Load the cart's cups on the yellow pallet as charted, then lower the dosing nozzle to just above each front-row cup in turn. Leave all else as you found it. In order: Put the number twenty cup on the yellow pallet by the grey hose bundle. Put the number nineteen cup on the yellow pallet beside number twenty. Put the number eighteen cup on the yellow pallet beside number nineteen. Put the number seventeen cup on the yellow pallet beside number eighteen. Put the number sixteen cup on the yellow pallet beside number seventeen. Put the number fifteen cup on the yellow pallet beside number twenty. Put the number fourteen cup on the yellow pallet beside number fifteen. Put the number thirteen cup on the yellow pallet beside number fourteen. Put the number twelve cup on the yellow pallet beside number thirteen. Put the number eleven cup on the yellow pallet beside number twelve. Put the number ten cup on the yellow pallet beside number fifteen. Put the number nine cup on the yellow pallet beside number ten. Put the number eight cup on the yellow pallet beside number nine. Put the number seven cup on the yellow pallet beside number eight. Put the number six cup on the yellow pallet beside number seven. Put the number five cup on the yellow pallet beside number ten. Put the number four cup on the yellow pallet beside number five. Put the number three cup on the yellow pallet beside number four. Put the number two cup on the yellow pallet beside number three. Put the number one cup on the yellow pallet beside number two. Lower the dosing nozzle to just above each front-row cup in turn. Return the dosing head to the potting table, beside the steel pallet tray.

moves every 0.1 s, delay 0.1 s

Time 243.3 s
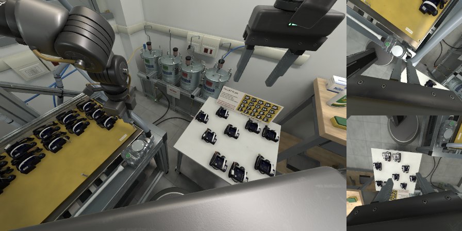C552 R545541309500600500404500528062e604474282 L455592320491600502522500597014e404498300 E490551

L521492501
L509496500500499499500
hold
hold
hold
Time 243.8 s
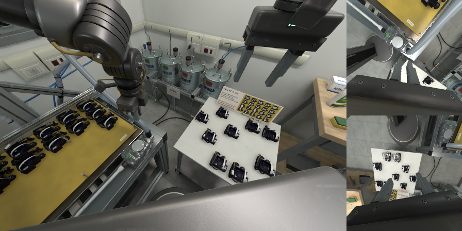C552 R545541309500600500404500527062e604474282 L463589320492600502519500598014e414496301 E491551

hold
B500500494
B500500485
B500500474
L502500500 B500500463
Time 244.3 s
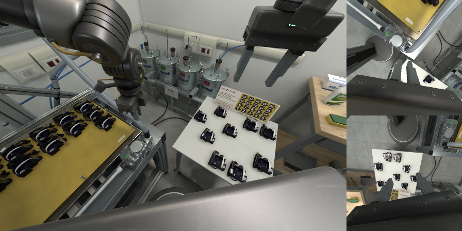C552 R545541309501600500404501527062e604474283 L463589320492600502519500598014e413496300 E491551

R502500499 B500500453
B500500445
B500500438
B500500432
B500500427
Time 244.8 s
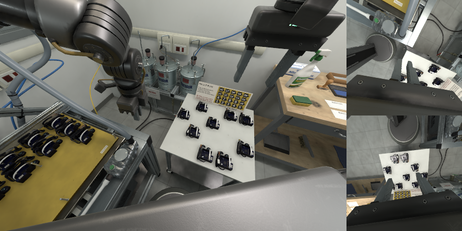C552 R545541309500600500404500527062e603474284 L463589320492600502519500598014e411496299 E491551

R501500499 L501500500 B500500424
B500500423
B500500422
B500500424
B500500426
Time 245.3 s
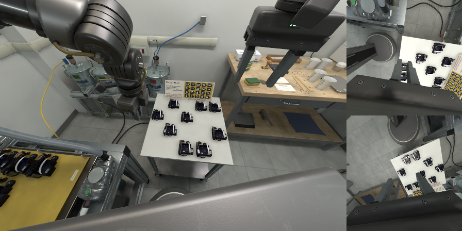C552 R546541309500600500404500527062e603474284 L463589320492600502519500598014e411496299 E490551

B500500430
B500500436
B500500443
B500500451
B500500460
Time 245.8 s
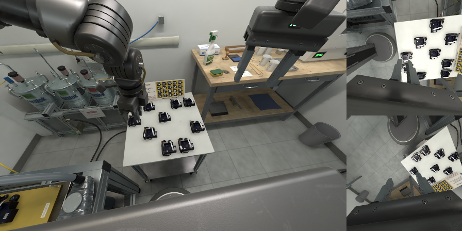C552 R545541309500600500404500527062e603474283 L463589320492600502519500598014e412496300 E490551

R498499500 L498500499 B500500471
B500500482
R498500501 B500500492
L498500500
hold
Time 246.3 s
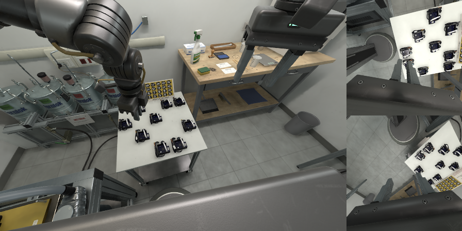C552 R545541309500600500404500527062e604474282 L463589320492600502519500598014e413496301 E490551

hold
hold
hold
L505511500500498500500
L509524500500495500500
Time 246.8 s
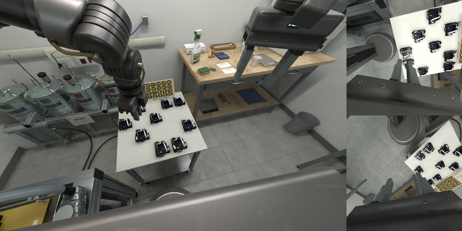C552 R545541309500600500404500527062e604474282 L463589320492600502519500598014e413496301 E490551

L516542500500491500500
L521554500500489500500
L525562500500487500500e530546527
L527565500500487500500e534549524
L527567500500486500500e534553521
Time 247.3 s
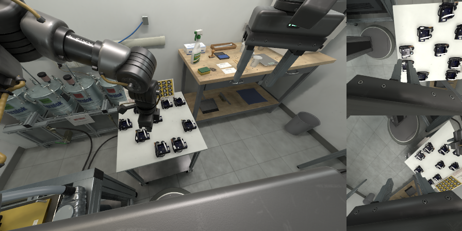C552 R545541309500600500404500527062e604474281 L473613320491600500501500600014e423512312 E491551

L526567499500485500500e531556517
L524567499501486500500e530557512
L522567500501489500500e529558507
L518565500501493500500e525557503
L515560500501495499500e514558500
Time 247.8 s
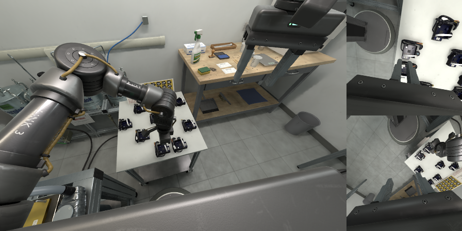C552 R545541309500600500404500528062e604474281 L485647319491600498479500598014e440540319 E491551

L511547500e506553498
L506533500500498500500e502543497
L502517500e500525497
Le499508499
hold
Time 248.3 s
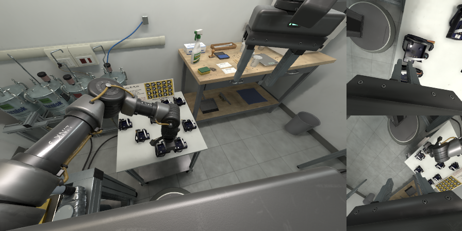C552 R545541309500600500404500527062e604474281 L489666319491600497475501597014e444563318 E491551

hold
hold
hold
L491503498
L484508496
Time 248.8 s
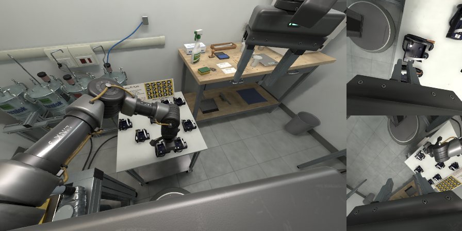C552 R545541309500600500404500528062e604474282 L489665319491600498475500597014e444563319 E491551

L482515496500500499500
L486520497
L492524498
L498525500
L500523500e500525494
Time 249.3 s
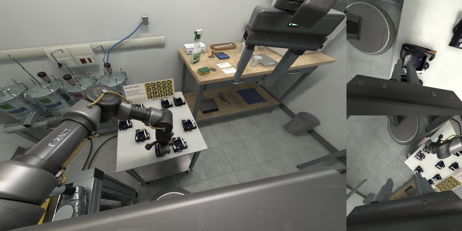C552 R545541309500600500404500527062e605474282 L482674318492600498475500597014e438568318 E491551

L500519500501501500486e498523494
L499511500
L500504500
hold
hold
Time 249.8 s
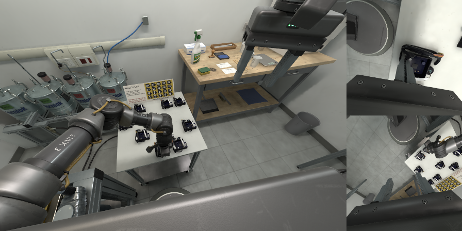C552 R545541309500600500404500527062e605474282 L482681318492600498476500597002e438577316 E491551

hold
L500488500
L500473500
L500455500
L500442500e493457509
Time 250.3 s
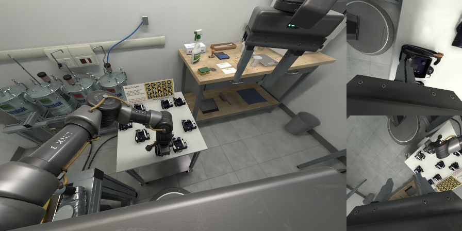C552 R545541309500600500404500527062e605474282 L482674318492600499476500597002e437573317 E491551

L500432501e494444508
L500429500e497435505
L498427500e499426500
L494427500499501501500e495426495
L488427501499506501500e486433491
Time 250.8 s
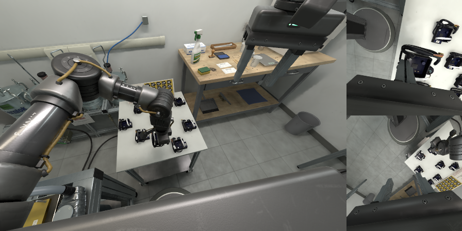C552 R545541309500600500404500528062e604474282 L482640318492600499476499597002e434545320 E491551

L482429501499512500500e478437486
L476432502499517500500e476433479
L472434502499519501500e473435474
L471436502499519501500e471444472
L474443501499517501500e472456473
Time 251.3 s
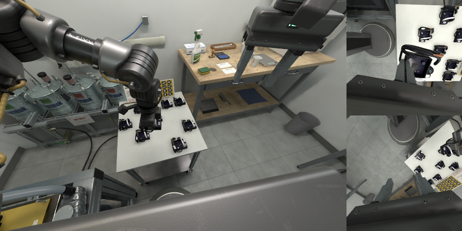C552 R545541309500600500404500527062e605474282 L471605319491600500500500600002e424512312 E491551

L479455502500513500500e478467477
L486469502500509500500
L493484501500505500500
hold
hold
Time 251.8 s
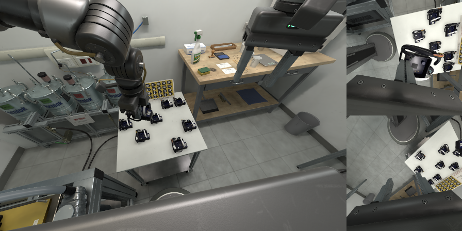C552 R545541309500600500404500527062e605474282 L464589320492600501518500598002e414497302 E491551

hold
hold
B500500502
B500500509
B500500521
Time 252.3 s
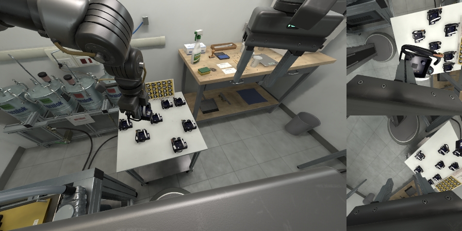C552 R545541309500600500404500527062e605474282 L464589320491600501518500598002e414497302 E491551

B500500532
L497500500 B500500542
R497500500 B500500551
B500500559
B500500566
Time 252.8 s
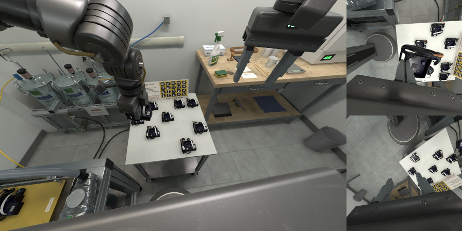C552 R545542309500600500404500527062e606474279 L463589320491600501518500598002e415497304 E490551

R499499500 B500500570
B500500574
L499499499 B500500577
B500500578
B500500578
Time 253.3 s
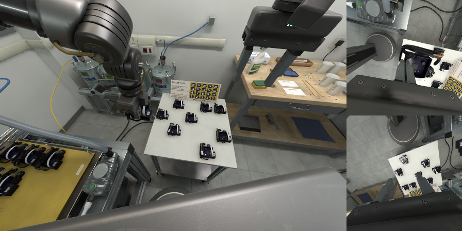C552 R545541309500600500404500527062e606474278 L463589320491600501518500598002e416497304 E491551

B500500574
B500500572
B500500567
B500500560
B500500551
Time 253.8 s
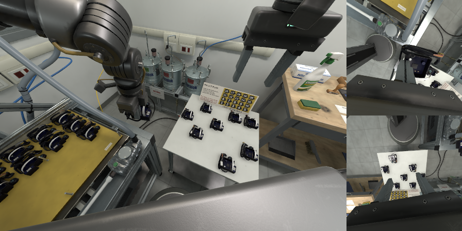C552 R545541309500600500404501527062e606474280 L463589320492600501518500598002e415497304 E491551

R501500499 L501500500 B500500543
B500500533
R502500499 B500500523
L502499500 B500500512
hold
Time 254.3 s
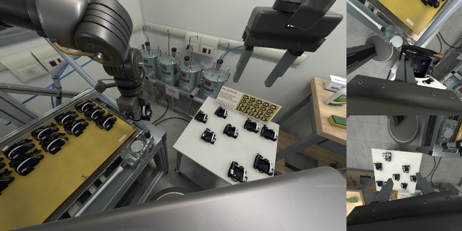C552 R545541309501600500404501527062e605474281 L463589320492600502518500598002e414497302 E491551

hold
R501500500
hold
hold
L491498493500501500500
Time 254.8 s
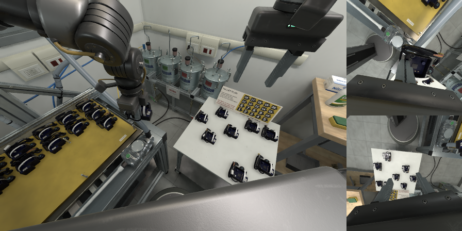C552 R545541309500600500404500527062e604474282 L463589320491600501518500598002e414497302 E490551

L480495486500503500500
L466491476500505500500
L454489470500506500500
L444492469500507500500e445494469
L438498473500508500500e441500465
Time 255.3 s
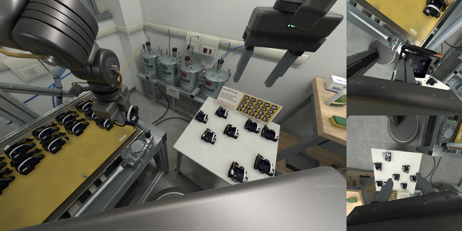C552 R545542309500600500404500527062e604474282 L448585310492600503525499597002e400495296 E490551

L436507483499509500500e445503463
L435515494499510501500e449511466
L437523506500509501500e453522474
L439529513500509501500e457532481
L441532518500508501500e461535484
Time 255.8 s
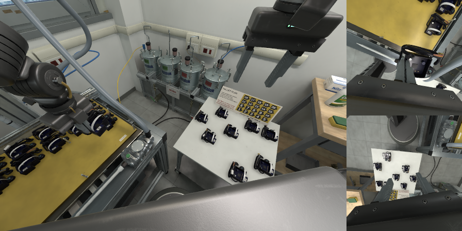C552 R545542309500600500404500527062e604474282 L417592307493600503539500592002e373499279 E490551

L441533520500508501500e467535485
L441533520501508501500e472533485
L442534520501508501500e475533486
L445538519501508501500e478536489
L451544516501507501500e483536494
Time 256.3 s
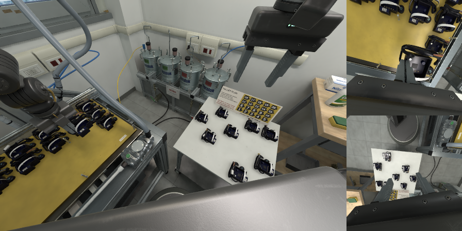C552 R545541309500600500404500527062e605474282 L388609317493600504552500585002e356516272 E491551

L466553511501505501500
L481560507
L493557503e497542510
L499547502e497537506
L501532500e498526503
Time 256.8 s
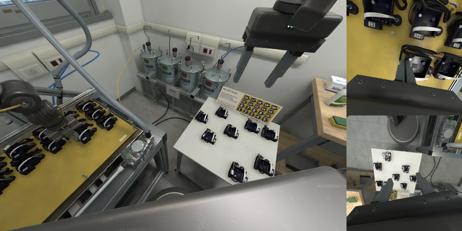C552 R545542309500600500404500527062e605474282 L376636320493600504557501582002e351535273 E491551

L500520500
L500509500
L501504500
hold
hold
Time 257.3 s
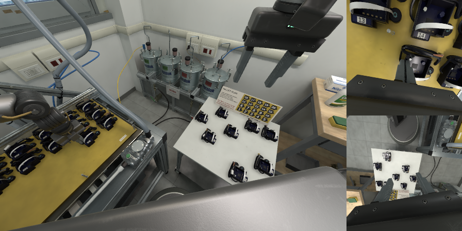C552 R545542309500600500404500527062e604474282 L376643321493600505557500582002e351543274 E491551

hold
L500500500
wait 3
L500500500500500500515
L500500500500500500512
hold
hold
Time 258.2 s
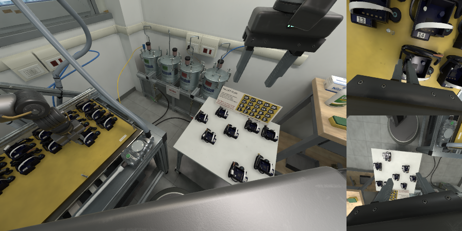C552 R545542309500600500404500527062e605474282 L376643321493600505557500582016e351543274 E491551

L500496500
L500487500
L500474500
L501457500
L503448501
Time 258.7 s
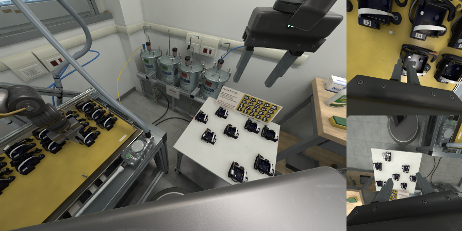C552 R545542309500600500404500527062e605474282 L376638320493600505557500582014e351540273 E491551

L509450500
L515459500499498500500e507473502
L519472500499493500500e511474508
L527480500499488500500e515475514
L542484499499483500500e520479522
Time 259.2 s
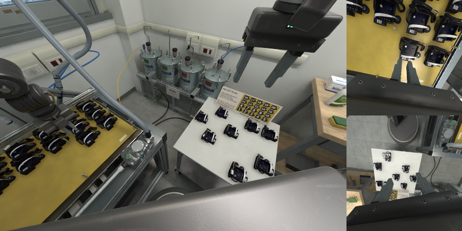C552 R545542309500600500404500527062e605474282 L382615321492600505552500586014e352527272 E491551

L556483498500480500500e531472530
L564482498500478500500e539470534
L566481498499477500500e543473535
L567482498499476499500e545479534
L566482499500476499500e546481531
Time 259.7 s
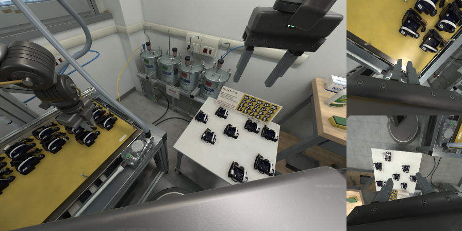C552 R545542309500600500404500528062e604474282 L411606320491600501518500598014e368514286 E491551

L563482499500477499500e547483527
L562481500500479499500e550479522
L563480501499480499500e554474517
L563479502499480499500e555477514
L560479502500480500500
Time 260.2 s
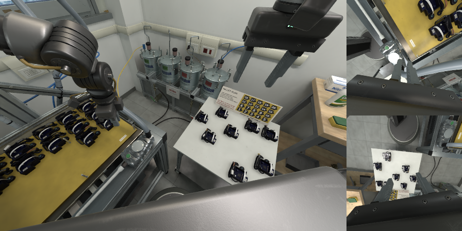C552 R545542309501600500404501528062e605474282 L443597319491600498480500598014e394503298 E491551

L552481502500482500500
L538486501500487499500
L524492501500492499500
L510496501500496499500
hold
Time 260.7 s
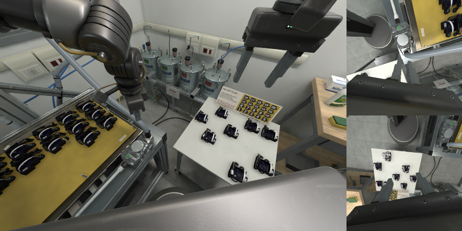C552 R545542309500600500404500527062e604474282 L463590320492600496457500590014e413498303 E491551

L500500500
hold
hold
B500500498
B500500494
B500500488
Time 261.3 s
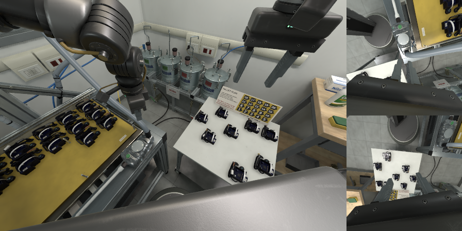C552 R545542309500600500404500527062e604474282 L463589320492600496457500590014e414498303 E491551

B500500482
B500500477
B500500472
R501500499 B500500466
B500500461
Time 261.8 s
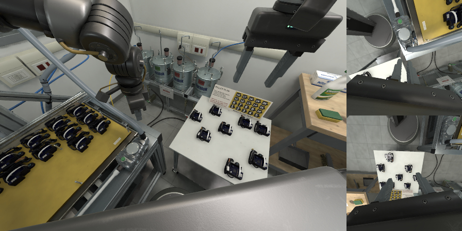C552 R545542309500600500404500527062e605474282 L463590320492600496457500590014e414498303 E491551

B500500457
B500500453
L501500500 B500500448
B500500444
B500500440
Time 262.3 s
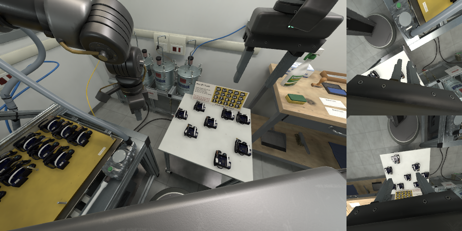C552 R545542309500600500404500527062e605474282 L463590320492600496457500590014e414498303 E491551

B500500436
B500500433
B500500429
R501500499 B500500428
B500500425
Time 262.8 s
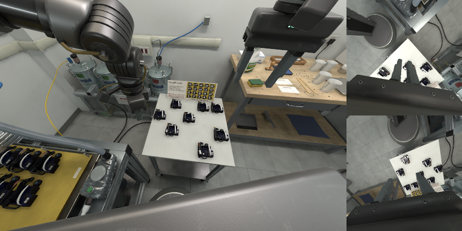C552 R545542309500600500404500527062e605474282 L464590320492600496457500590014e414498303 E491551

B500500422
B500500419
B500500419
B500500417
B500500415
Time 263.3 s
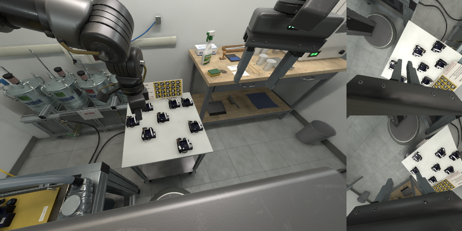C552 R546542309500600500404500527062e605474282 L464590320492600496457500590014e414498303 E491551

B500500415
B500500415
B500500415
B500500415
B500500417
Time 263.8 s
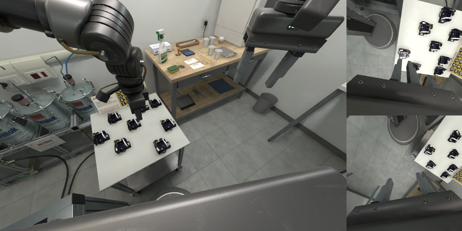C552 R546542309500600500404500527062e605474282 L464590320492600496457500590014e414498303 E491551

B500500416
B500500418
B500500421
B500500423
B500500425
